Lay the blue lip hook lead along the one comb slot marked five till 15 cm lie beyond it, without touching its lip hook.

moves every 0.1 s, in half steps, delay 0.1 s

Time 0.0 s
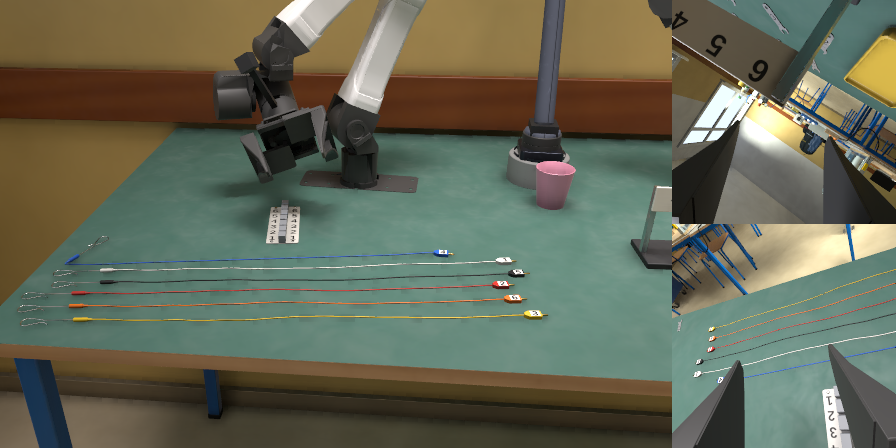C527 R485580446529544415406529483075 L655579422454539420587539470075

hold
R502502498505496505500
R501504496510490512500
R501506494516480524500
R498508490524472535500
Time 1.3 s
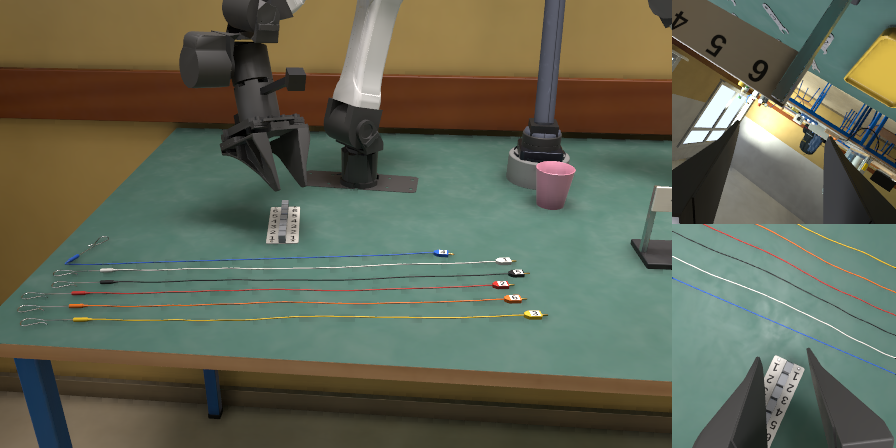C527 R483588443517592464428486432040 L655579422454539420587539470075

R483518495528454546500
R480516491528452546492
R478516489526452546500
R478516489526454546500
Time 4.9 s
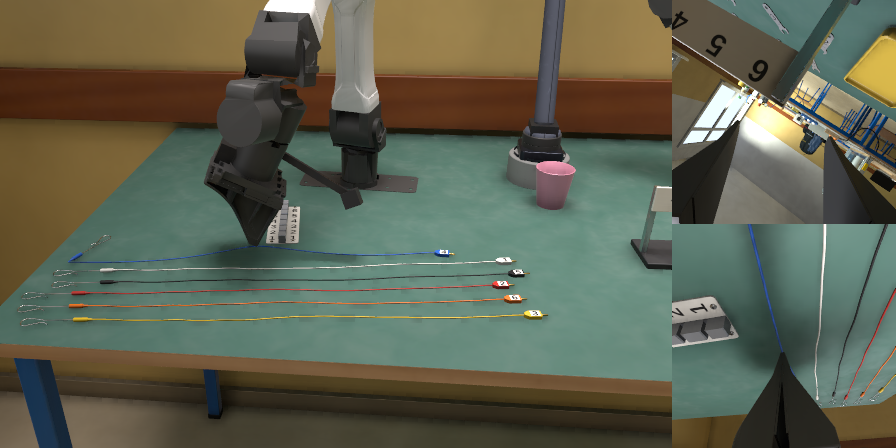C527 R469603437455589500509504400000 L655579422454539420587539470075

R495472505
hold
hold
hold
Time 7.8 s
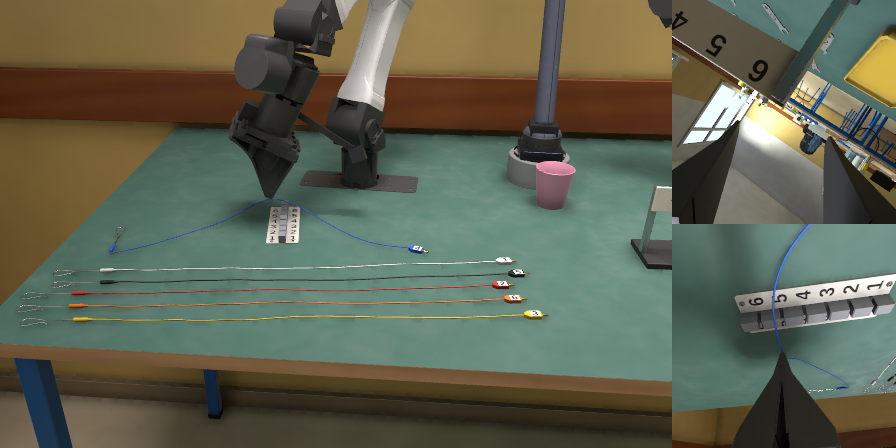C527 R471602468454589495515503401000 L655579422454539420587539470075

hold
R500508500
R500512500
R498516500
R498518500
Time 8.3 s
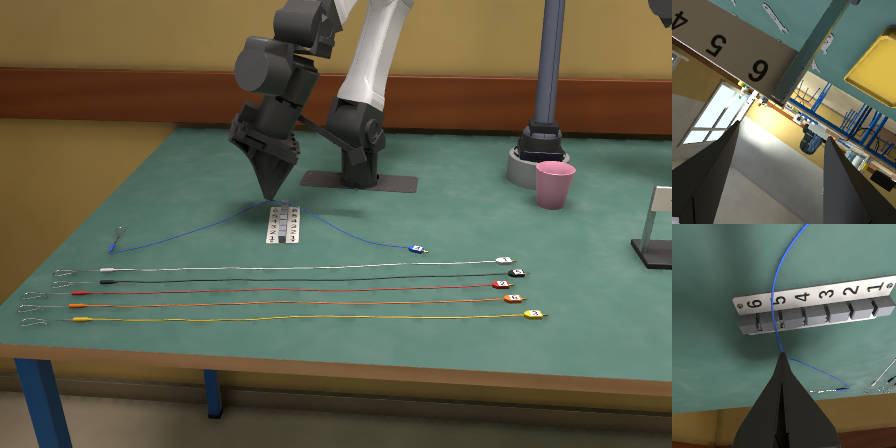C527 R471603468454589495515503401000 L655579422454539420587539470075

R500516500502502502500
R498514502
R492506499500502502500
R485498496
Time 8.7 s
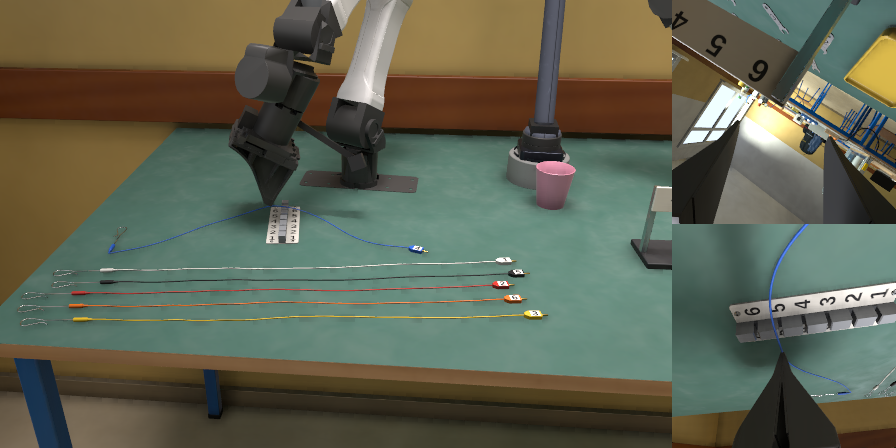C527 R471605467453588496514503401000 L655579422454539420587539470075

R485498496500500502500
R485498492
hold
R486496488
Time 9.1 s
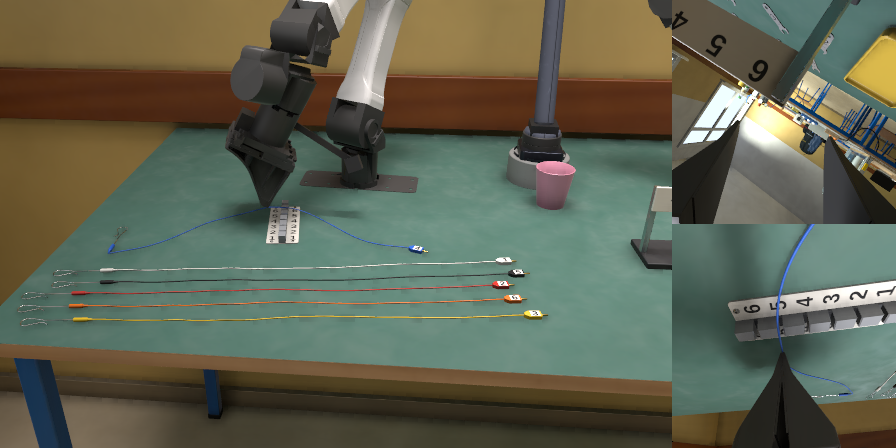C527 R470605467453588497514504401000 L655579422454539420587539470075

hold
R488496488
R488496490498500502500
R486496490
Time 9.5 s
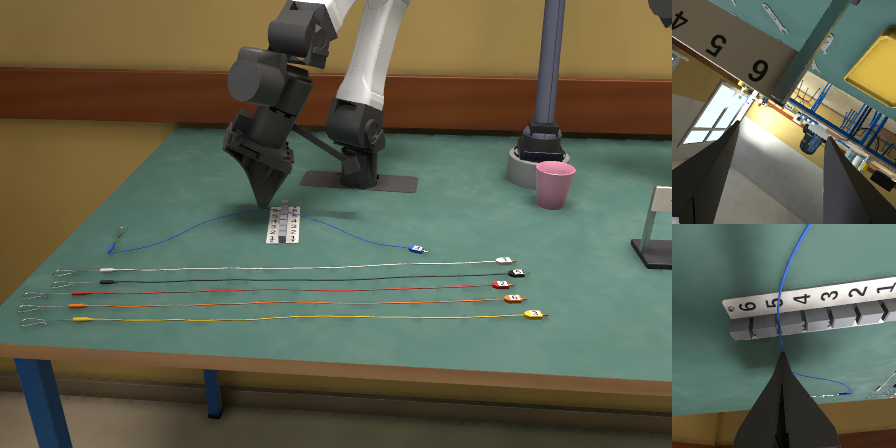C527 R469605467453588497514504401000 L655579422454539420587539470075

R486496490
R486498490
hold
hold
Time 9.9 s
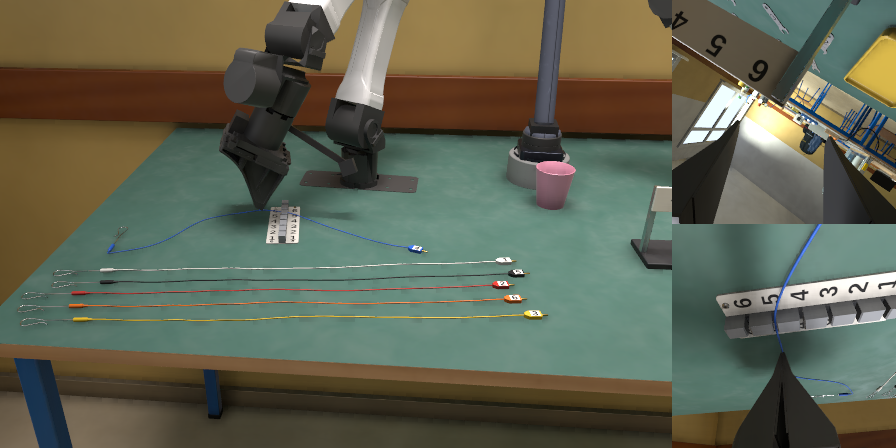C527 R467606467453588497514504401000 L655579422454539420587539470075

R493494493498500502500
hold
R493496493
R493504497498500500500
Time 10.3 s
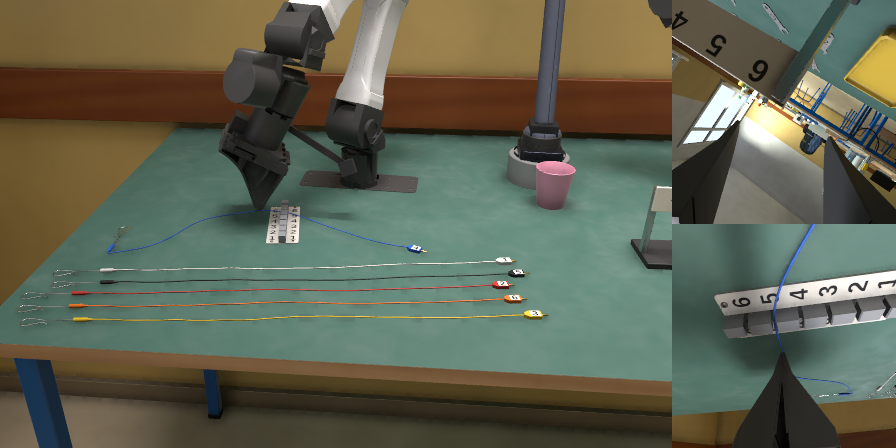C527 R468606466453588497514504401000 L655579422454539420587539470075

R491510497500500498500
R479508495498500498500
R464504494498498500500
R454500489
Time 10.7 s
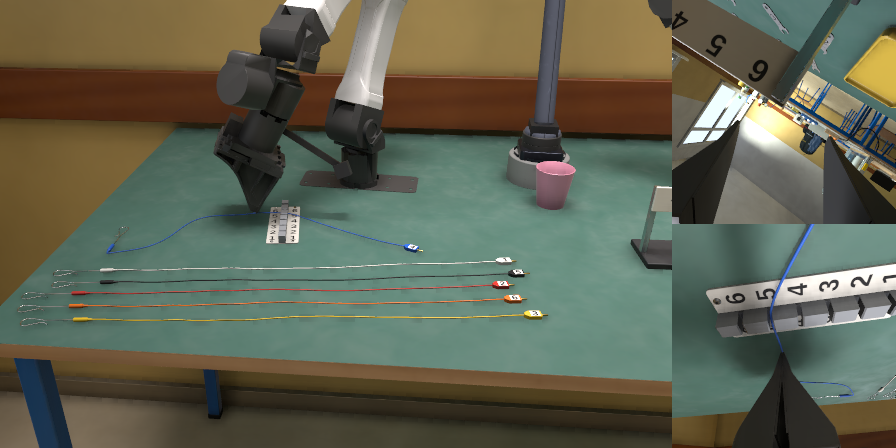C527 R464607466453588497514504401000 L655579422454539420587539470075

R449498488496500503500
R453498487
R464500490496500503513
R476500490
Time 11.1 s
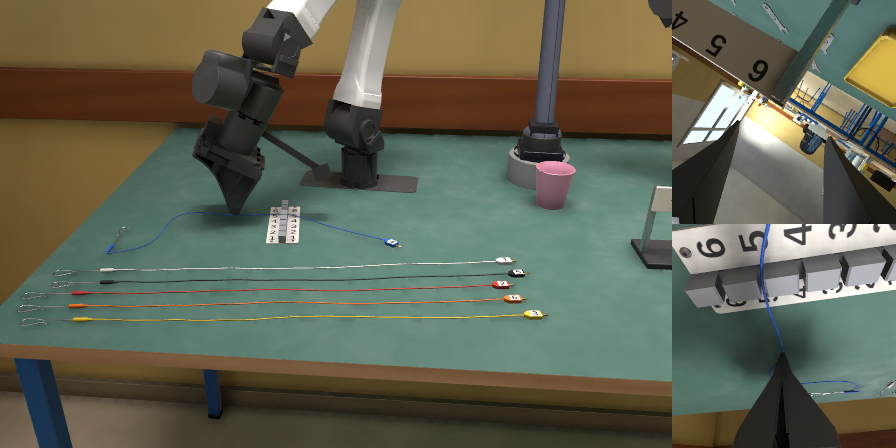C527 R457608466453588497513504401000 L655579422454539420587539470075

hold
hold
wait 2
R495480495
R497462496
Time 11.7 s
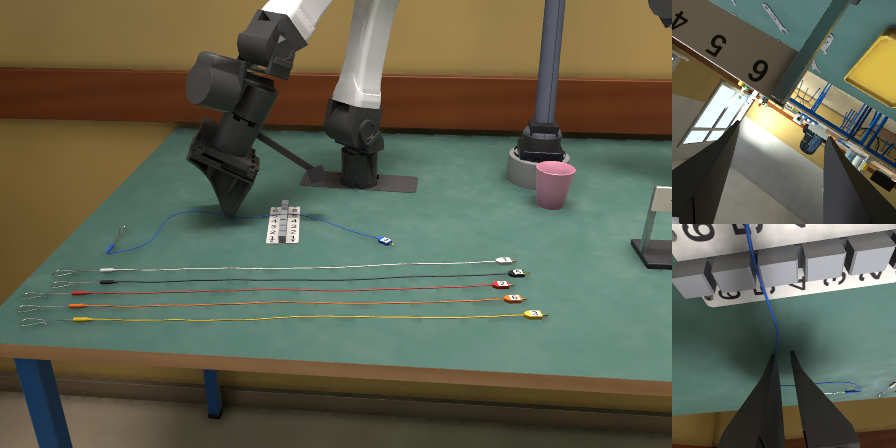C527 R456608466453588497513504401013 L655579422454539420587539470075

R499440494498500502500
R496426488499502504518
R495416485500502502500
R499412480500500500517
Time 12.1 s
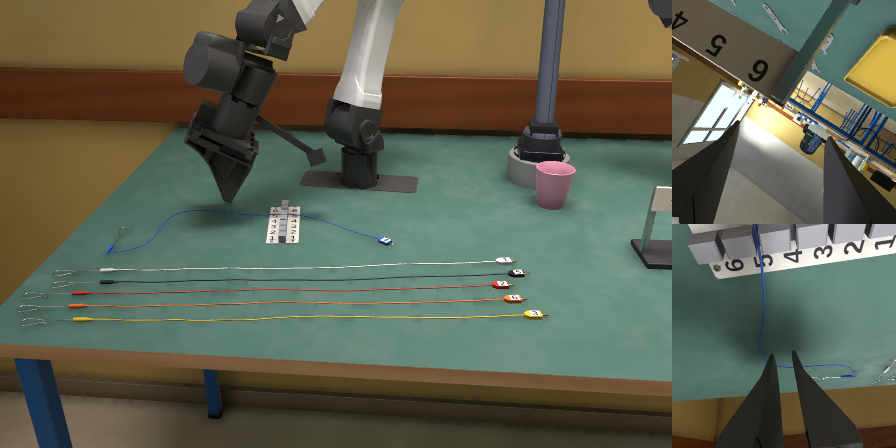C527 R456598465452588498513504401031 L655579422454539420587539470075

R498408476500500500500
R498412474500500502506
R498426476
R500442478
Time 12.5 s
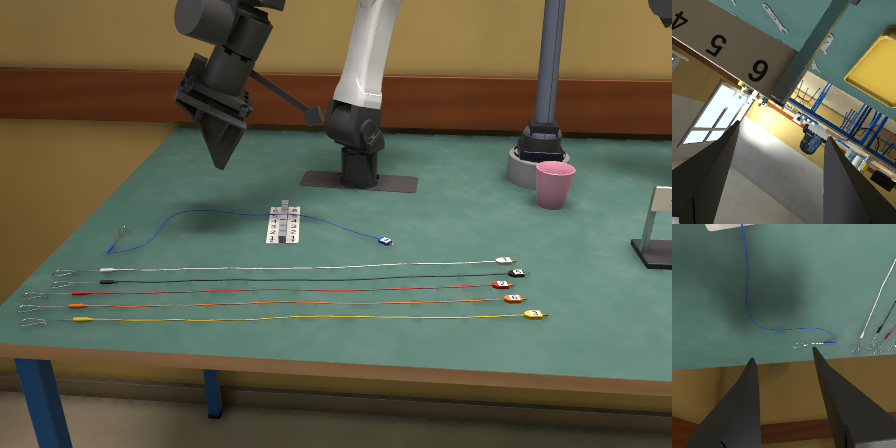C527 R456579460452588497513504401050 L655579422454539420587539470075

R500466486
R499486494502502500500
hold
hold
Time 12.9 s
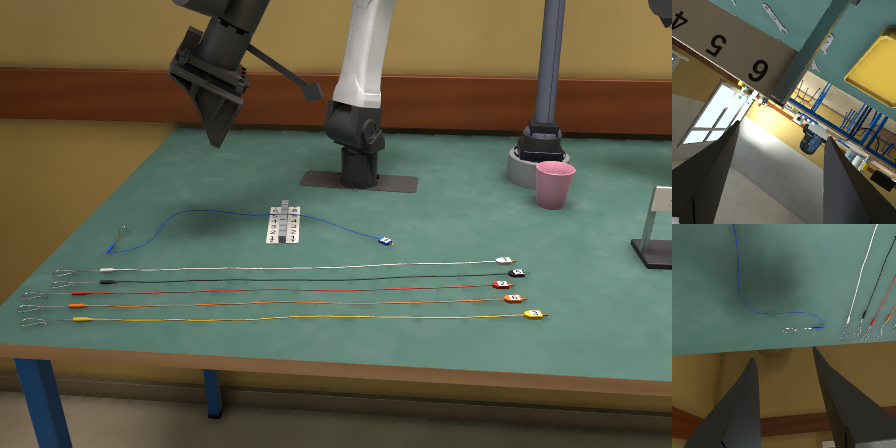C527 R456576458453588498513504401050 L655579422454539420587539470075

hold
hold
hold
hold
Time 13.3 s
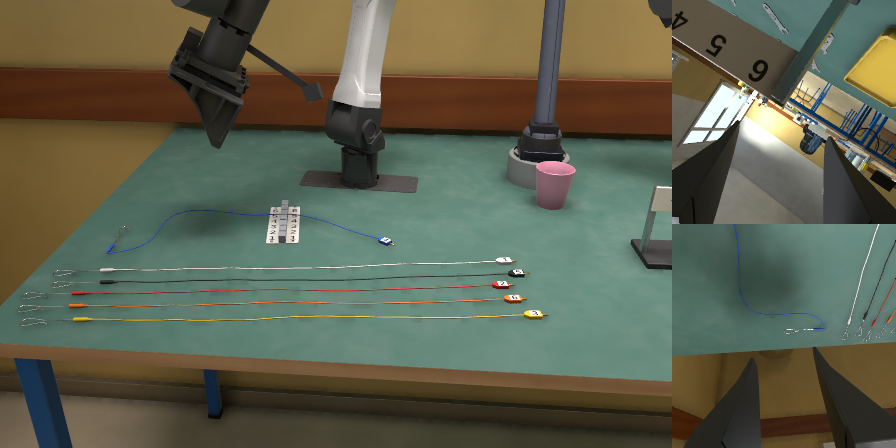C527 R456576458453588498513504401050 L655579422454539420587539470075

hold
hold
hold
hold
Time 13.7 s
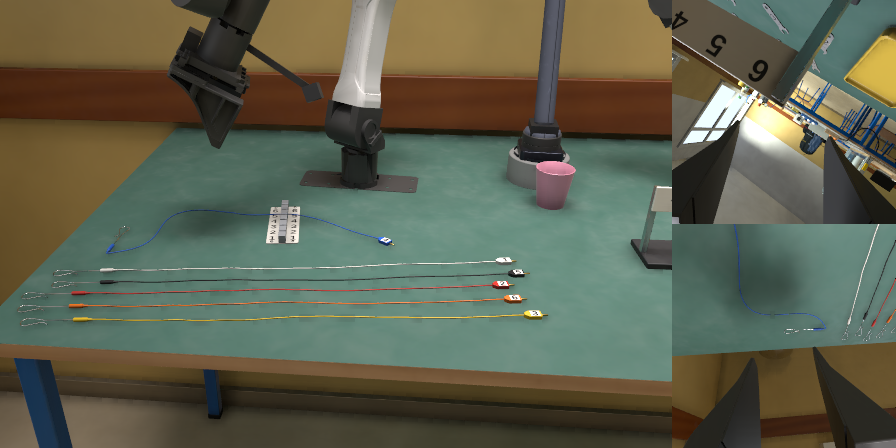C527 R456576458453588498513504401050 L655579422454539420587539470075

done
